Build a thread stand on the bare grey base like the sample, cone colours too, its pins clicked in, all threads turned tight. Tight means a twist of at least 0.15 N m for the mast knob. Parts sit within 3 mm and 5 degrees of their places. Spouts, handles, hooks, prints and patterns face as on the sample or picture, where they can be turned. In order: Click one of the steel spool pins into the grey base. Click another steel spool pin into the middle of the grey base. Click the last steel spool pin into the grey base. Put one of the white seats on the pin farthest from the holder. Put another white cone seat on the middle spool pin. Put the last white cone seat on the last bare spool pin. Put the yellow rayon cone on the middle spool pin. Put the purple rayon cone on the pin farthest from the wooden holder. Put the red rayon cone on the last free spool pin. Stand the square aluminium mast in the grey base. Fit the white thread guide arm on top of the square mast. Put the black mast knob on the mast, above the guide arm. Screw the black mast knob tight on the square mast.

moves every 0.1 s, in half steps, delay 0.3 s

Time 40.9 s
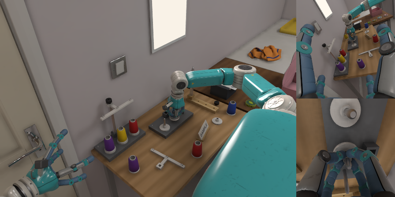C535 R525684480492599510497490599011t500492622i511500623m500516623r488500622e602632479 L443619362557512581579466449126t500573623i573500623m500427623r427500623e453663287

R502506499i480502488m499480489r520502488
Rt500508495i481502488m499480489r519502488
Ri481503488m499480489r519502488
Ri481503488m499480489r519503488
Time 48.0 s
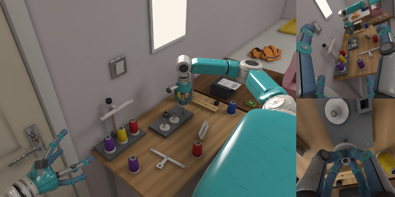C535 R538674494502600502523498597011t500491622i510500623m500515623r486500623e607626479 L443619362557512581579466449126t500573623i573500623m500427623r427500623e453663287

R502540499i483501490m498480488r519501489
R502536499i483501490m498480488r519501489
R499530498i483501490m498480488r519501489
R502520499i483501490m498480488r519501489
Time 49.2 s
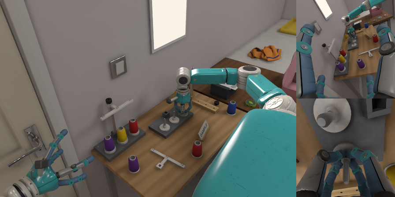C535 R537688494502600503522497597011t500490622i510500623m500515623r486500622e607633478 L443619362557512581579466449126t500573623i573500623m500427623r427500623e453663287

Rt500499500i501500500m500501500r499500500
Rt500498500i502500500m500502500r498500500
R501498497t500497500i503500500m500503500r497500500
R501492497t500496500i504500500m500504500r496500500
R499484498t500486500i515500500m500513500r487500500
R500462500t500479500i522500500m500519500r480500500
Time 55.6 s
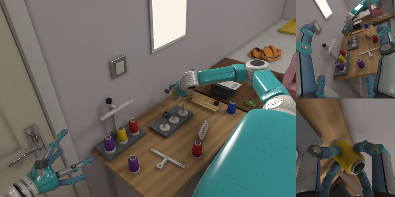C535 R531671512477574563546451574037t500478622i528500623m500529623r477500621e615627479 L443619362557512581579466449126t500573623i573500623m500427623r427500623e453663287

R485462407490466495500i488502496m503486495r502502500
R487472419492466497500i488502496m503486495r502502500
R492498447492472497500i488502496m503486495r502502500
R497518475495480498500i488503496m503486495r502503499
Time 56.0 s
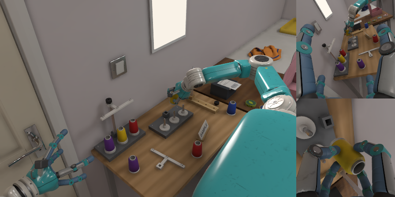C535 R527663491465579550524456586037t500478622i528500623m500529623r477500621e617621478 L443619362557512581579466449126t500573623i573500623m500427623r427500623e453663287

R499518492i488503496m503486495r502503499
R501506497i488503496m504486495r502503499
R502498499498500501500i488503496m504486495r502503500
Ri488503496m504485495r501503500
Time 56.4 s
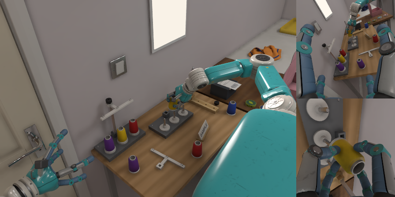C535 R526664481458582540506459591037t500478622i528500623m500529623r477500621e618620478 L443619362557512581579466449126t500573623i573500623m500427623r427500623e453663287

R502498499500500500500t501503499i488503496m504485495r501503500
Ri488503496m504485495r501503500
R503498497498500494500i488503496m504485495r501503500
R504498494494500490500i488504496m504485495r501503500
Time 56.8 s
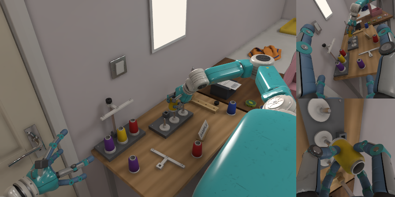C535 R526664481458582539506460591037t500478622i528500623m500529623r477500622e618621478 L443619362557512581579466449126t500573623i573500623m500427623r427500623e453663287

R504502494491500488500i489504496m504485495r501503500
R505510496494500491500t501503499i489504496m504485495r501503500
R505522496t501500500i493504498m503490497r499502500e498502501
R503532497i492504498m503490497r499502500
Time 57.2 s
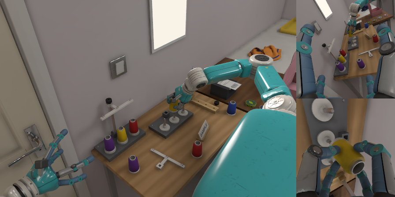C535 R526665480462585536504462593037t500478622i528500623m500529623r477500622e617620479 L443619362557512581579466449126t500573623i573500623m500427623r427500623e453663287

R502536499500500500500i492504497m503490497r499502500
R502538499i489504496m502488496r503500498
R502536499i489504496m502488496
R502532499i491504497m502488496
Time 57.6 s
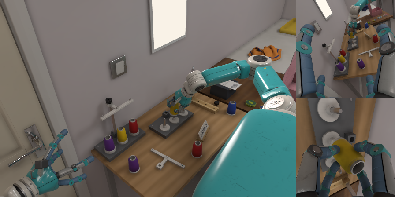C535 R527670480464587535503464593038t500477622i528500623m500529623r476500622e616621479 L443619362557512581579466449126t500573623i573500623m500427623r427500623e453663287

R502524499t500502499i492504498m503489497r500499500
R502518499i492504498m503489497
R499510498i491504497m503489497
R499504498i489504496m503489496
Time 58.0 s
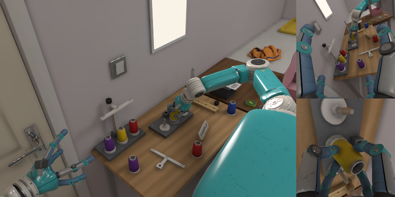C535 R527679480464587535503464593038t500477622i528500623m500529623r477500621e616625479 L443619362557512581579466449126t500573623i573500623m500427623r427500623e453663287

R502500499i489504496m503489496
Ri489504496m503488496r502500500
Rt500502499i489504496m503487496r503500499
Rt501503499i488505496m503486495r504501499
Ri491503497m503489497r503501499
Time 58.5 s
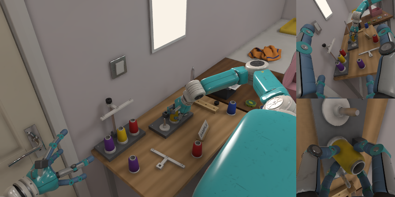C535 R526681480464587535503464593038t500478622i528500623m500529623r477500621e615627479 L443619362557512581579466449126t500573623i573500623m500427623r427500623e453663287

Rt500501500i497501499m501496499r501500500
R502498499t500499500i501500500m500501500r499500500
Rt500497500i502500500m500502500r497500500
R502496499t500496500i503500500m500503500r496500500
R501492497t500495500i504500500m500504500r494500500
R504484494t500485501i513500500m500512500r486500502
R513466489t500485501i511500500r486500502
R521448481i508500500m500507500r488500502
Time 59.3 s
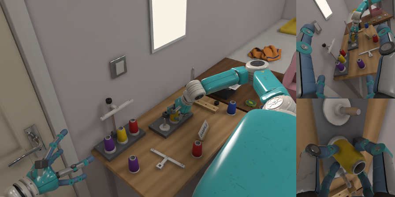C535 R527681480464587535503464593044t500475622i531500623m500532623r475500621e616627479 L443619362557512581579466449126t500573623i573500623m500427623r427500623e453663287

R526430475501496502500r493500501
R523422465500488504500t500497500r496500500
R502444445501480508500
R474474422504472509500
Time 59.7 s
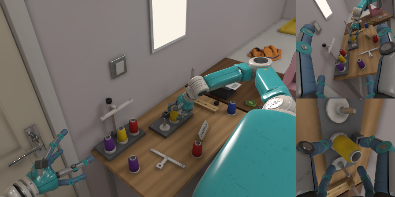C535 R530673477464587535503464593068t500460623i541500623m500542623r461500623e618623478 L443619362557512581579466449126t500573623i573500623m500427623r427500623e453663287

R454498411504468511500
R448506407504470511500
R447508405503470512500
R447508405503470512500
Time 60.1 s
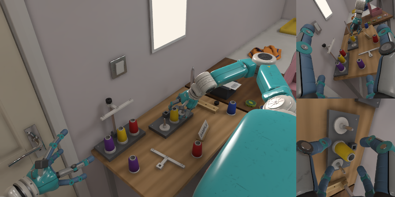C535 R528664464454584530490462592070t500458623i541500623m500542623r459500623e619619478 L443619362557512581579466449126t500573623i573500623m500427623r427500623e453663287

R449510404504470511500e423536496
R447510405504470511500
R447510405503470512500
R448510407503470512500
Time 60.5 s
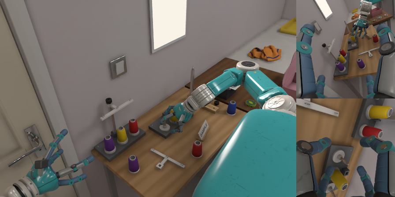C535 R516666443441578520473458587070t500458623i541500623m500542623r459500623e604628479 L443619362557512581579466449126t500573623i573500623m500427623r427500623e453663287

R449510408504470511500
R448514417504470511500
R454520443504474509500
R463524472500482506500
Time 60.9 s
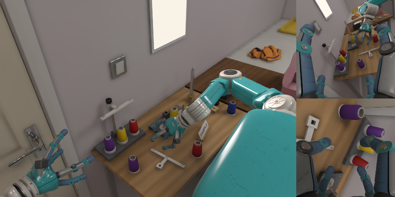C535 R504668423432573508459453578070t500458623i541500623m500542623r459500623e587635476 L443619362557512581579466449126t500573623i573500623m500427623r427500623e453663287

R481516490500490504500
R495504498
hold
hold
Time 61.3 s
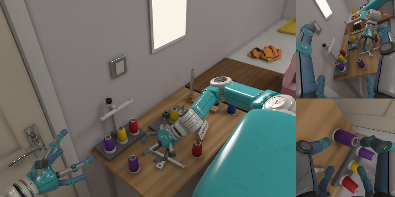C535 R494673413427569498449449569070t500458623i541500623m500542623r459500623e577641471 L443619362557512581579466449126t500573623i573500623m500427623r427500623e453663287

R490508502t500503500i497500500m500497500r503500500
R477518502t500504500i495500500m500494500r506500500
R470524501t500503500i498500500m500497500r502500500
R468526500502502499500t500503500i495500500m500495500r505500500
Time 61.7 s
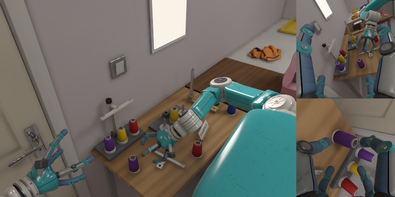C535 R493673413427568497449448569070t500458623i541500623m500542623r459500623e577642471 L443619362557512581579466449126t500573623i573500623m500427623r427500623e453663287

R465530499t500500501i501500500m500501500r499500500
R465532499t500499500i501500500m500501500
R467530498t500499500
R469528497
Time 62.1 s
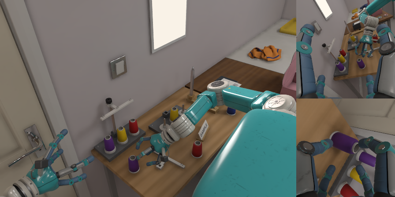C535 R487679413427568498450448569062t500462623i537500623m500537623r463500623e574645469 L443619362557512581579466449126t500573623i573500623m500427623r427500623e453663287

R473524498
R478520498
hold
R497500499
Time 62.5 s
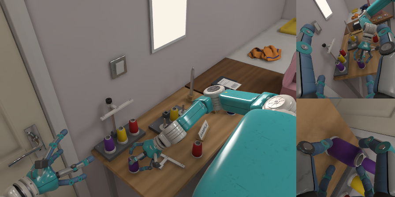C535 R479687413427569498450448569064t500461623i539500623m500539623r461500623e570649465 L443619362557512581579466449126t500573623i573500623m500427623r427500623e453663287

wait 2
Rt500505500i495500500m500495500r505500500
hold
Rt500505500m500495500
Rt500505500i495500500m500495500r505500500
Rt500505500i495500500m500495500r505500500
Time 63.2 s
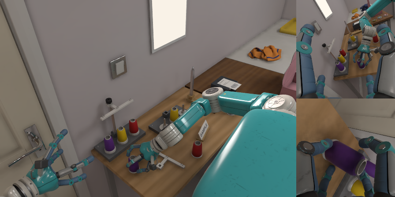C535 R477689413427568498450448569063t500462623i538500623m500538623r462500623e568650463 L443619362557512581579466449126t500573623i573500623m500427623r427500623e453663287

Rt500505500m500495500r505500500
Rt500505500i496500500m500495500r505500500
Rt500505500i496500500m500495500r505500500
Rt500499500i496500500m500499500r500500499
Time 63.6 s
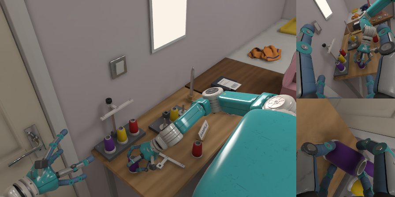C535 R477689413427568498450448569050t500468623i533500623m500532623r468500623e568650463 L443619362557512581579466449126t500573623i573500623m500427623r427500623e453663287

R502498499t500499500i498500501r499500500
Rt500505498i496500499m500493498r506500498
Rt500510497i491500497m500488496r512500497
Rt500511497i487500495m500485495r515500496
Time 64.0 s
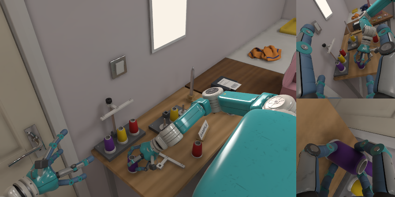C535 R477689413427568498450448569045t500471624i529500623m500530624r470500623e568650463 L443619362557512581579466449126t500573623i573500623m500427623r427500623e453663287

hold
R500484500500502500500
R500460500499506498500
R510444515499516496500r511500496
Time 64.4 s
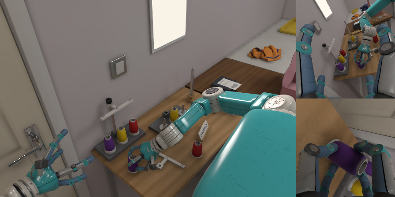C535 R477689413427568498450448569043t500473623i528500623m500528623r471500623e568650463 L443619362557512581579466449126t500573623i573500623m500427623r427500623e453663287

R529442542498524494500
R543448567497530493500
R550454579497530493500
R554462582497530493500r508501497
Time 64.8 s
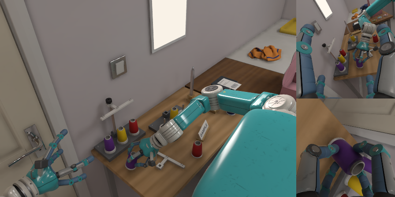C535 R478682414428570502453450572039t500475623i526500622m500527623r475500622e567647464 L443619362557512581579466449126t500573623i573500623m500427623r427500623e453663287

R556464583497530493500m501487496r508501497
R555464584497530493500i489501497m501487496r508501497
R555464584497530493500i490501496m501487495r508501496
R555464584497530493500i490501496m501487495r509501496
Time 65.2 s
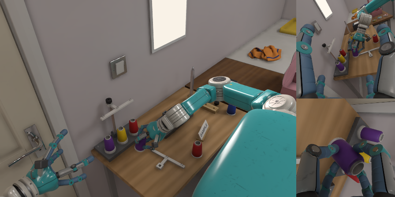C535 R488673430434574515467454582039t500475623i526500622m500527623r475500622e576640471 L443619362557512581579466449126t500573623i573500623m500427623r427500623e453663287

R555464584497530493500i490501496m502487495r509501496
R555466584497530493500i490501497m502488496r508501498
R554470582499530492500i490501497m502488496r508501498
R543486565499528492500i490501497m502488496r508501498
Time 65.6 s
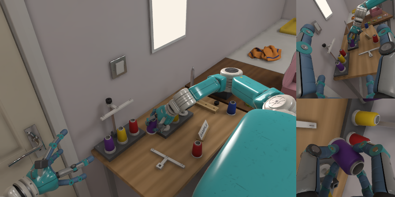C535 R500666449443578527483457589038t500475623i526500622m500527623r475500622e589632477 L443619362557512581579466449126t500573623i573500623m500427623r427500623e453663287

R523512536498522494500i490501497m502488496r508501497
R510522513499514498500i490501497m502487496r508501497
R503512503i489502497m502487496r508502497
Ri489502496m503487495r508502497
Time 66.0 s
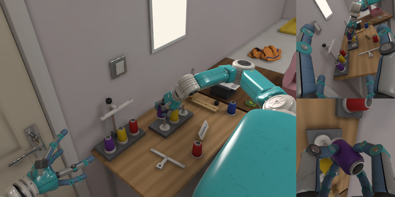C535 R512661466455581537501459591038t500475623i526500622m500527623r475500622e599626479 L443619362557512581579466449126t500573623i573500623m500427623r427500623e453663287

Ri489502496m503487495r508502497
Ri489502496m503487495r508502497
R502502499500500494500i489502496m503488495r508502497
R504512499497500486500i489502496m503488495r508502497
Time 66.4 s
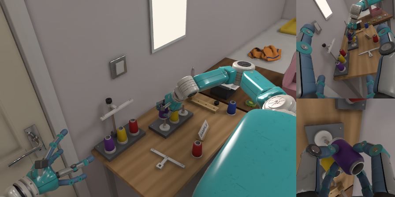C535 R513664468458582539506459591038t500475623i526500622m500527623r475500622e600627479 L443619362557512581579466449126t500573623i573500623m500427623r427500623e453663287

R505522496497500486500i489502496m503488495r508502497
R503530497i489502496m503488495r507502497
R504536499i489502496m503488495r507502497
R502538499i489502496m503488496r507502497
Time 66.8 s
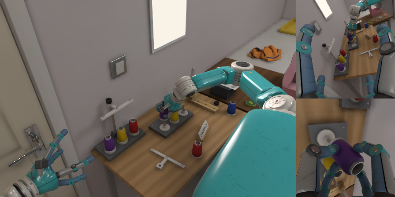C535 R513666467463585538503461592038t500475623i526500622m500527623r475500622e598627479 L443619362557512581579466449126t500573623i573500623m500427623r427500623e453663287

R501536497i489502496m503488496r507502497
R501534497i489502496m503488496r507502497
R502528499i489502496m503487496r507502498
R502520499i489502496m504487496r507502498
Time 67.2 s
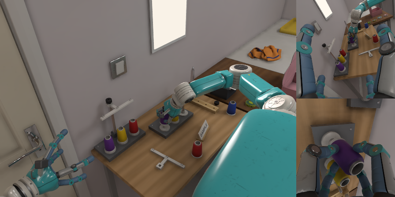C535 R513674467464585538503461592038t500475623i526500622m500527622r475500622e597631478 L443619362557512581579466449126t500573623i573500623m500427623r427500623e453663287

R502514499i489502496m504487496r507502498
R502506499i489502496m504488496r507502498
R502504499t500506498i489502496m504488496r507502498
Ri489502497m504488496r507502498
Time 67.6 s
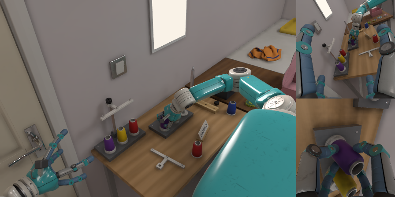C535 R513681467464585538503461592038t500475623i526500622m500527623r475500622e598634478 L443619362557512581579466449126t500573623i573500623m500427623r427500623e453663287

Ri489502497m504488496r507503498
Ri489503497m504488496r507503498
Ri489503496m504488496r507503498
Rt500503499i494501498m502494498r503501499
R502498499t500499500i499500500m500499500r501500500
Rt500498500i502500500m500501500r498500500
Rt500497500i503500500m500503500r497500500
R503496497t500496500i504500500m500504500r496500500
R504492494t500491500i508500500m500508500r492500500
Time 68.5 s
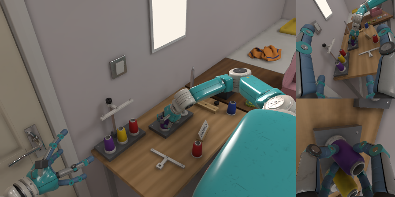C535 R513681467464585538503461592039t500475622i527500623m500528623r475500622e598635478 L443619362557512581579466449126t500573623i573500623m500427623r427500623e453663287

R509476490t500487500i512500500m500512500r487500501
R517456483t500488500m500509500
R523434476500504500500m500506500r491500501
R526416473501510502500i504500500
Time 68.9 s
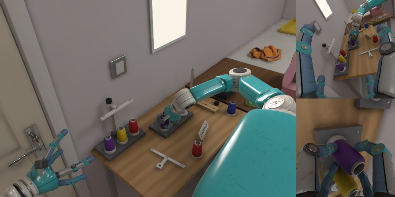C535 R514681467464585538503461592048t500470623i531500623m500532623r471500622e598635478 L443619362557512581579466449126t500573623i573500623m500427623r427500623e453663287

R515416462505518502500
R496432446508528503500e423464490
R474460424508534503500e385456476
R460488408508534503500e366452460
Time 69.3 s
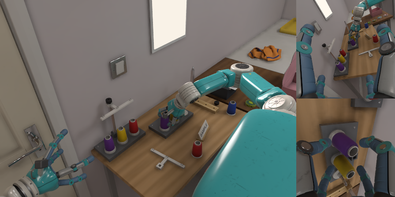C535 R518668462465585539506460592069t500459623i540500623m500541623r459500623e598629479 L443619362557512581579466449126t500573623i573500623m500427623r427500623e453663287

R456506399510534503500e355456439
R457512397510534505500e358456418
R469514398509536505500e377452411
R490516405509536505500e401454406
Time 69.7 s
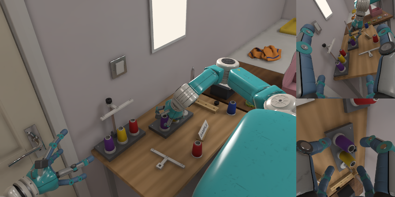C535 R514659448473582551527456586069t500458623i541500623m500541623r459500623e576620474 L443619362557512581579466449126t500573623i573500623m500427623r427500623e453663287

R520516415509538505500e423454414
R549514427509538507500e444454423
R575514440509536505500e460454432
R593514453509536505500e472450440
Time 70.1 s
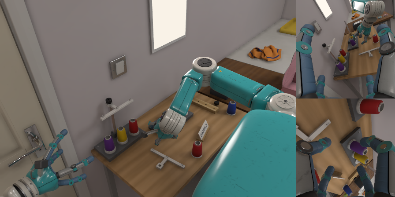C535 R507663427486577562549451572069t500458623i542500623m500541623r459500623e549610456 L443619362557512581579466449126t500573623i573500623m500427623r427500623e453663287

R602514460507536506500e478448440
R603516466506534504500e482452438
R585520481506530504500e487458441
R553526505505526502500e494474464
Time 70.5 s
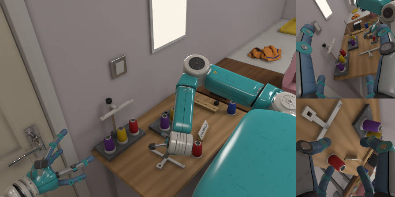C535 R522666413501572569567448553069t500458623i542500623m500541623r459500623e540599440 L443619362557512581579466449126t500573623i573500623m500427623r427500623e453663287

R526522516503518501500e499488486
hold
R503500501
hold
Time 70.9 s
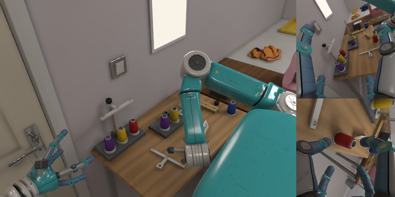C535 R540671410515568571578448534069t500458623i542500623m500541623r459500623e537591429 L443619362557512581579466449126t500573623i573500623m500427623r427500623e453663287

hold
R504508511t500502500i497500500m500497499r503500499
R511520522t500505500i492500500m500492499r509500499
R514528529t500501500i498500500m500498500r502500500
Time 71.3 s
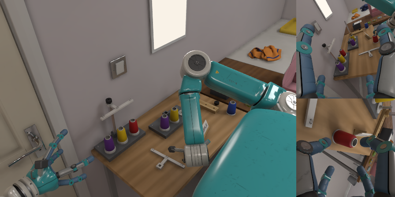C535 R541673411517568571580448531069t500458623i542500623m500541623r459500623e537590429 L443619362557512581579466449126t500573623i573500623m500427623r427500623e453663287

R513530533503500501500t500505500i493500499m500493499r507500499
R511530534t500500501i502500500m500502500r498500500
R511532534m500502500
R509532535m500504501
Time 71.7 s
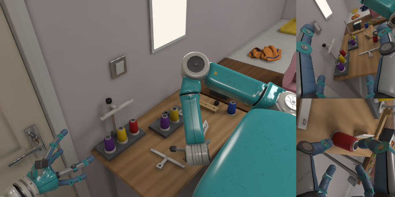C535 R543678416517568571580448531062t500461623i537500623m500537623r463500623e537592431 L443619362557512581579466449126t500573623i573500623m500427623r427500623e453663287

R509530535t500499500
R507526529
R507520523500498500500
R505510513
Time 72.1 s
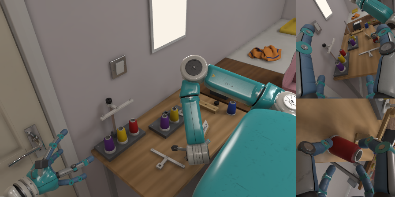C535 R545685424517568572580448530063t500462624i538500623m500538623r462500623e538597436 L443619362557512581579466449126t500573623i573500623m500427623r427500623e453663287

hold
hold
hold
Rt500505500i495500501m500495500r504500501
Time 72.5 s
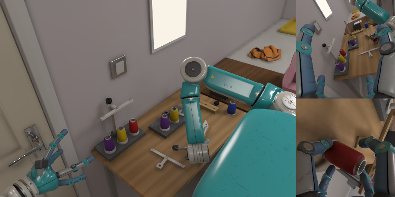C535 R546689428516568572580448531064t500461623i539500623m500539623r462500623e539600439 L443619362557512581579466449126t500573623i573500623m500427623r427500623e453663287

hold
Rt500505500i495500500m500495500r504500500
Rt500506500i494500500m500495500r505500500
Rt500506500i494500500m500495500r506500500
Rt500506500m500495500
Rt500500499i494500500m500495500r499500500
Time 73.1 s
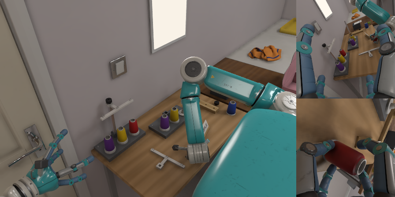C535 R546689428516568572580448531055t500466623i534500623m500535623r465500623e539600439 L443619362557512581579466449126t500573623i573500623m500427623r427500623e453663287

Rt500498500i494500500m500499500r498500500
Rt500503499i496500499m500497499r504500499
Rt500508498i492500497m500491497r510500497
Rt500512497i487500495m500486496r516500496
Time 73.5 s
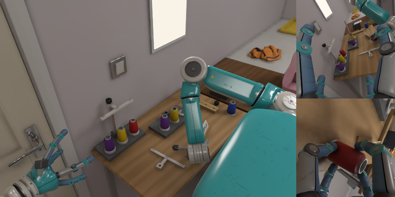C535 R546689428516568572580448531048t500470623i529500624m500531624r468500623e539600439 L443619362557512581579466449126t500573623i573500623m500427623r427500623e453663287

Rm500486495
R500484500498498501500i487500495
R500464500498494501500
R500448515497488499500t500506498m500486496
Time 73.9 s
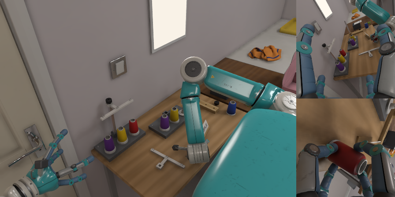C535 R546689428516568572580448531044t500473623i528500623m500530623r470500623e539600439 L443619362557512581579466449126t500573623i573500623m500427623r427500623e453663287

R498440544495480498500m500489497r508500497
R496442572493476498500
R496450588493476498500
R493456591493474498500i491501497m501489496r508501497
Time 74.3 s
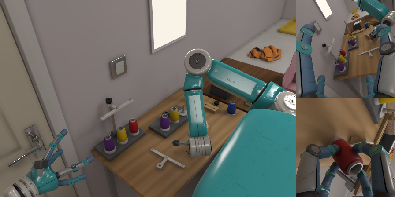C535 R545681430512569571577449537038t500476622i525500622m500527622r475500622e542594441 L443619362557512581579466449126t500573623i573500623m500427623r427500623e453663287

R492458594495474498500
R494460593495474498500
R494460593493474498500e640492556
R492458594493474498500e649520557
